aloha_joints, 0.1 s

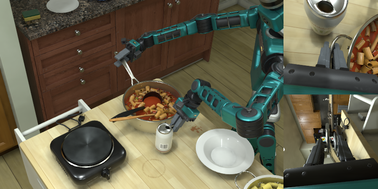R joints 68 12 -74 38 -10 33 -24, 714 9 129, 54 84 -4, 11 -12 -99, 34. L joints 101 68 -116 129 -128 79 111, 422 323 61, 42 28 -86, 67 -74 9, 11. Torso joints 249. Camera 417 1428 1241, 9 -73 -67, -99 -15 2
[1.763, 1.195, -2.024, 2.250, -2.227, 1.383, 1.938, 0.12, 1.195, 0.214, -1.300, 0.670, -0.178, 0.568, -0.413, 0.37, 0.249]

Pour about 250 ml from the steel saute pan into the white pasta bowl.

[1.765, 1.197, -2.023, 2.252, -2.225, 1.384, 1.936, 0.01, 1.199, 0.207, -1.301, 0.651, -0.179, 0.588, -0.413, 0.00, 0.249]
